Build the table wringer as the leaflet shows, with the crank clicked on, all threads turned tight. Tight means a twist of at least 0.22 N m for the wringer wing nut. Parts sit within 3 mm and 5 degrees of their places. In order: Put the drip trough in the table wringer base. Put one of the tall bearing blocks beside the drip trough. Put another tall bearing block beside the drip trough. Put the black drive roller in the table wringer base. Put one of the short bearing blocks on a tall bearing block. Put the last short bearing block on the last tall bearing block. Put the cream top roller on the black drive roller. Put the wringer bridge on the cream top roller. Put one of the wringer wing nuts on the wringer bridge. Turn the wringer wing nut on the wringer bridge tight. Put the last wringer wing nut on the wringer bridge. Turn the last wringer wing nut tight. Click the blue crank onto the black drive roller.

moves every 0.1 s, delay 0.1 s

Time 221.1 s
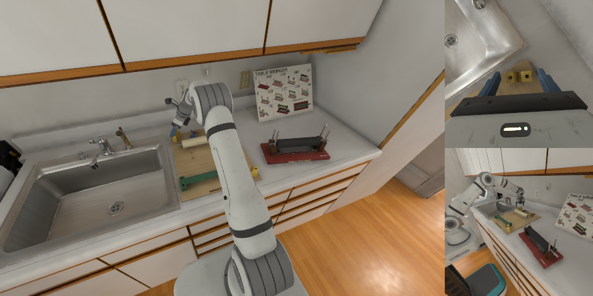C544 R428647434451587508517500599077e487558350

R500511500500499500460
R501505500500500500460
R500501500500501500460
R500500500500500500460
R500500500500500500490
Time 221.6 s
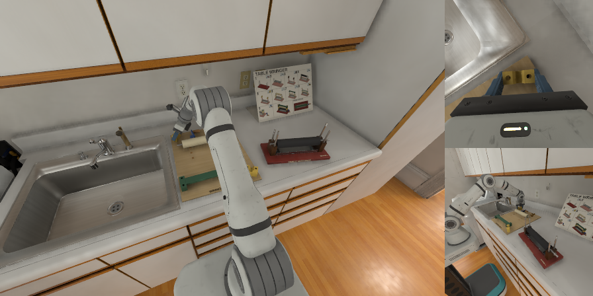C544 R428654434451587508516500599057e486560352

R500500500500500500490
R500500500500500500490
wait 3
R508488498
R517475497
R531465494
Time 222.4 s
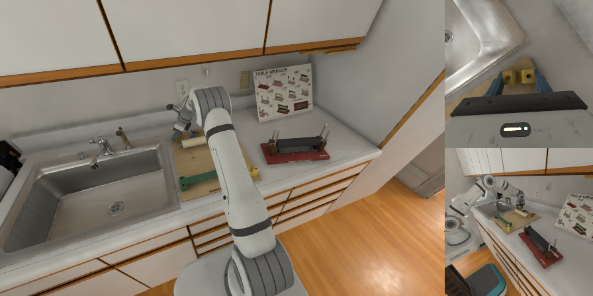C544 R429653434451587508516500599057e487559351

R541466492500499500500
R549472490
R553478489499498500500
R555483489499498500500
R556484489500498500500
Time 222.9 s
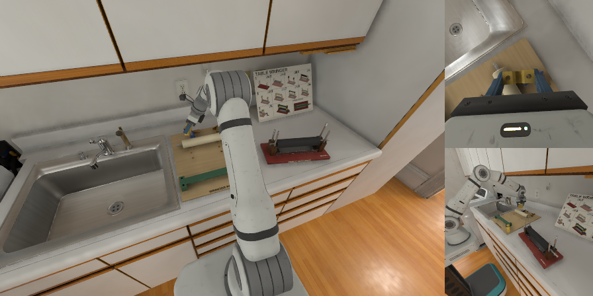C544 R449638430451587508515500599057e498546344

R556485489500498500500
R556484488500498500500
R555485488499497500500
R555485487499496500500
R555485486500493499500
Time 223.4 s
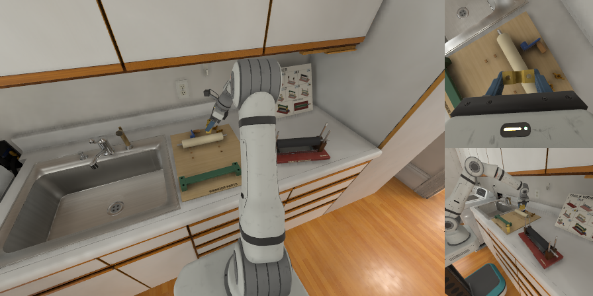C544 R478630424450586506511500599057e512538338

R555485485500491499500
R554485483500490500500
R554485483500489500500
R554485482500490500500
R554485483499493499500
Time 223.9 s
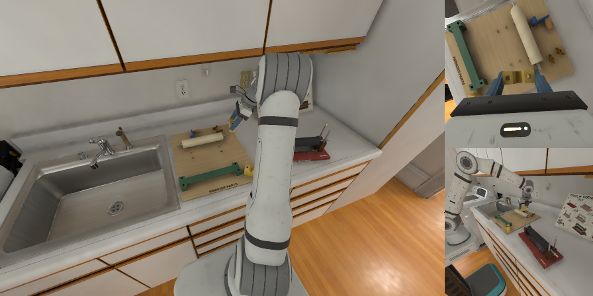C544 R506622417450586498496499600057e524535333

R555485484499496500500
R555485484
R554486484
R550486485
R541489489
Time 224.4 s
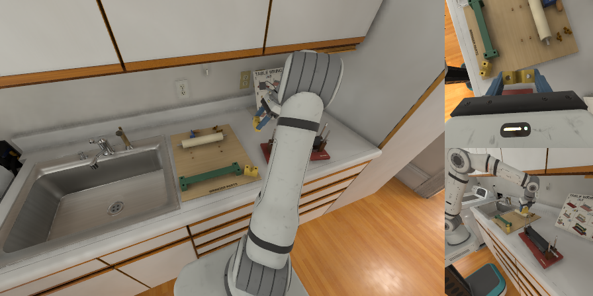C544 R534615408450586494489500599057e535533329

R529492492
R515496496
hold
R500500500
hold
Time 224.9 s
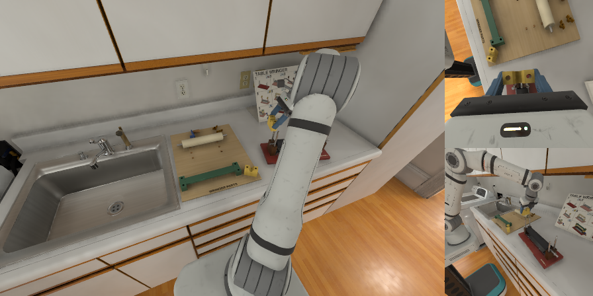C544 R547611405450587494489500599057e540533327

R501500500
R509500501
R517500502501500500500
R519503502
R514506501
R506510501
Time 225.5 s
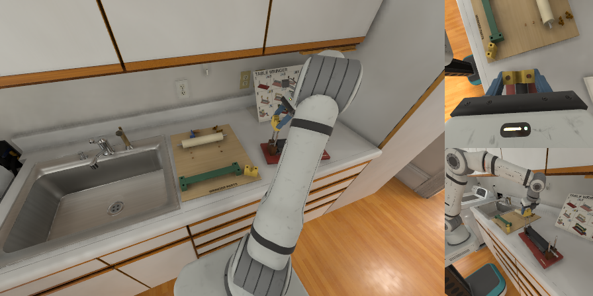C544 R552612405450587495489499599057e542535328

R502512501
R500509500
hold
hold
hold
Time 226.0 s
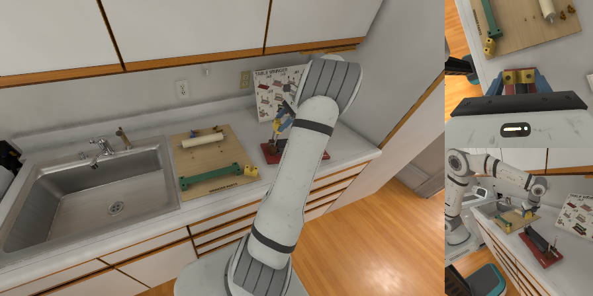C544 R554616405450587495489499599057e544536329

R500509500
R500520500
R500532500
R500536500
R500533500
R500525500
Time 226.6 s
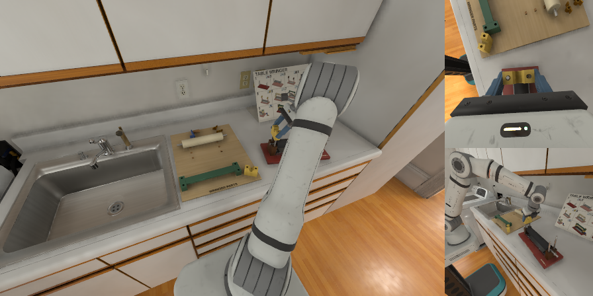C544 R554627405450587495489499599057e545539332

R500517500
R500513500
R500508501
hold
hold
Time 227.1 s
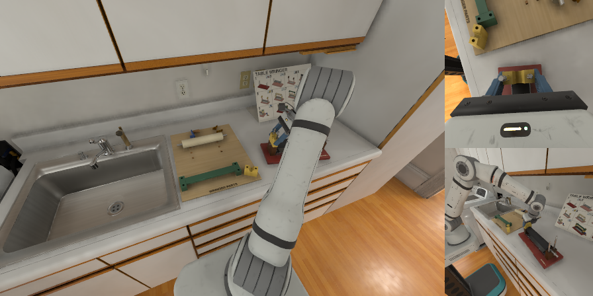C544 R554636406450587495489499599057e546542335

R500501500501500500518
hold
R500501500500500500500
hold
hold
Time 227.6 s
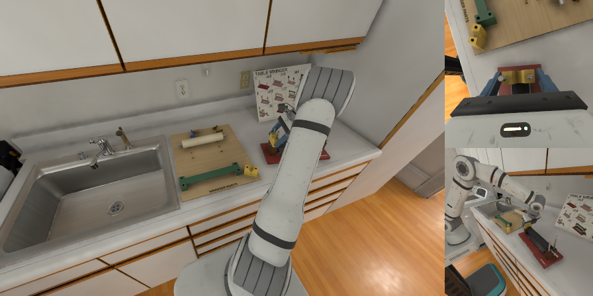C544 R554636406450587495489499599075e546542335

hold
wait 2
R502487500
R505473500
R506459499
R504455495500501500469
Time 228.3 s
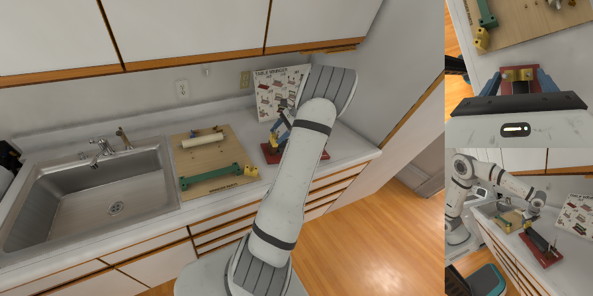C544 R555629406451587495489499599075e546540333

R498459490500503501500
R489468482500505501500
R478481474500507501500
R470492467499509501500
R465504464499510502500
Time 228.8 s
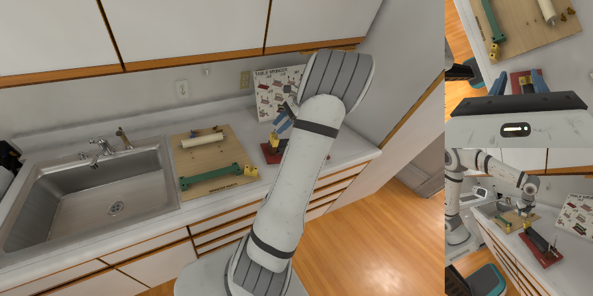C544 R550613397449586500497499600045e541531322

R464513464500511502500
R465523467500512502500
R469531470500513502500
R474536473499511502500
R479536474499507502500
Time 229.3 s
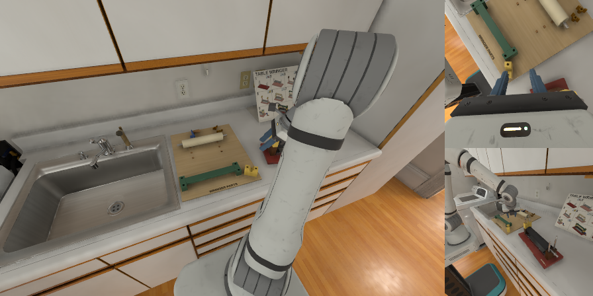C544 R533624380447584510518499598044e532521306

R485530478500503501500
R490521483
R495510491
hold
R500500500
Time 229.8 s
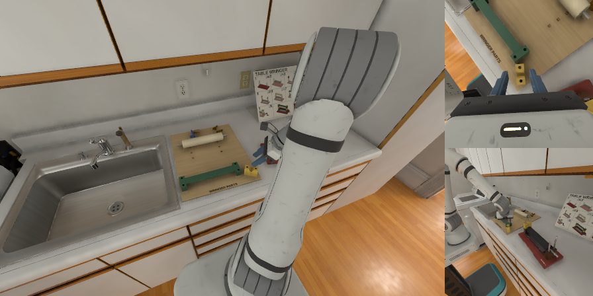C544 R527635372447584513523500597044e530521305

hold
R501502500
R502510501
R503521501
R502530501
R501532501
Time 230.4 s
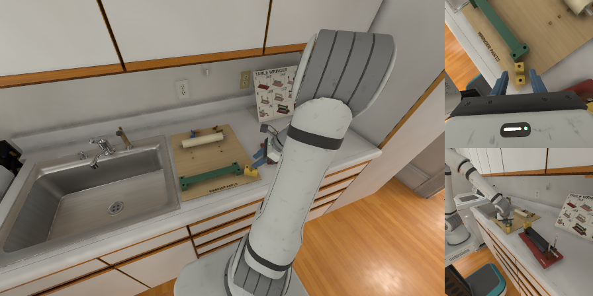C544 R528639372447584512522500597044e532522308

R500528500
R500521500500500500460
R500512500500500500460
R500505500500500500460
R500501500500500499465
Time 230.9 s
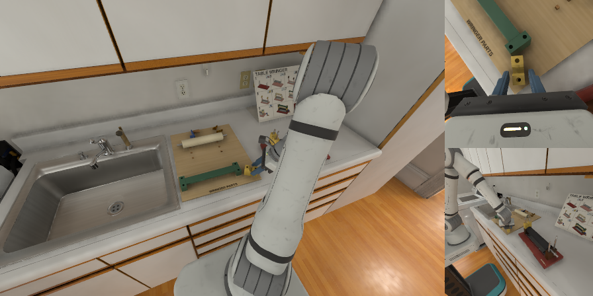C544 R528652372447584512522500598035e536527317

hold
hold
hold
hold
hold
R508490501500503500500
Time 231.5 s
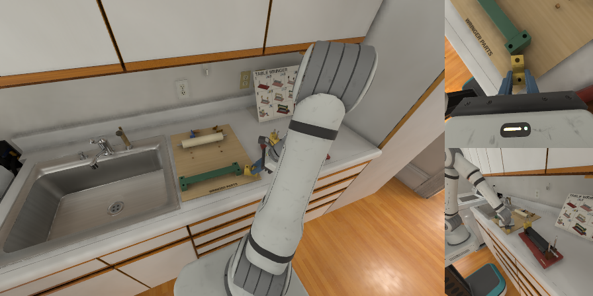C544 R528652372447584512522500598023e536527317

R517480503500506500500
R528472507500511500500
R536470511500515500500
R542468514500518500500
R544468514500519500500
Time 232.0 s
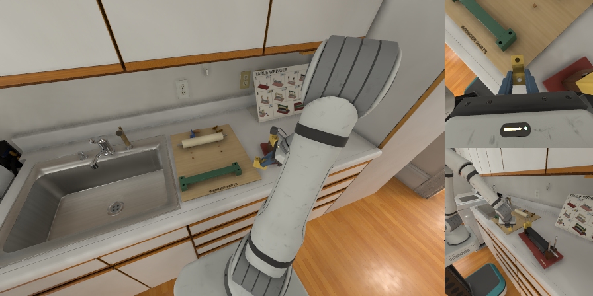C544 R540641376450584521539500592023e537524310

R543469515500520500500
R543471516500520500500
R544473518500519500500
R544475519500519499500
R544477520500519499500
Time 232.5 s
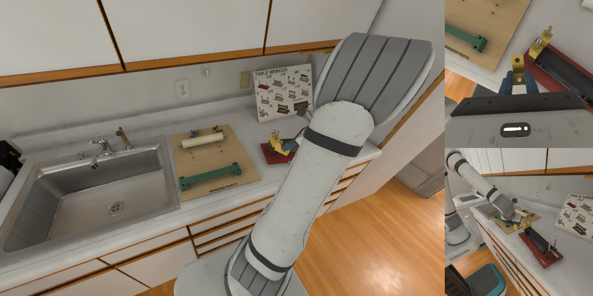C544 R563625384460584536567500574023e539522303

R544478521500519499500
R544480523500519500500
R544482525500519500500
R544484526500519500500
R544485527500519499500
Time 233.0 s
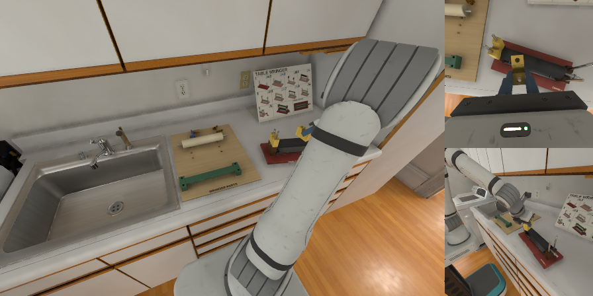C544 R585615395474584547588501547023e544524305

R544487528501519499500
R542489528501519499500
R535492524500518500500
R525494518500516500500
R513497510500509499500
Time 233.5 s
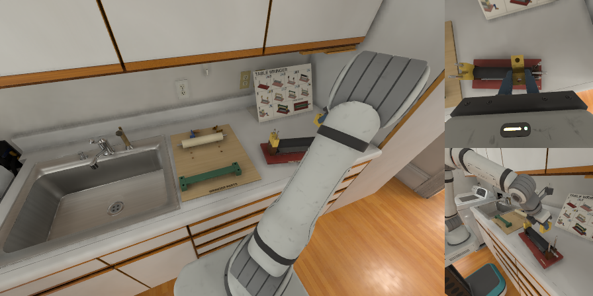C544 R605609408490584553599501517023e551529312

hold
hold
hold
R508500500
R517500501501501500500
R523501501
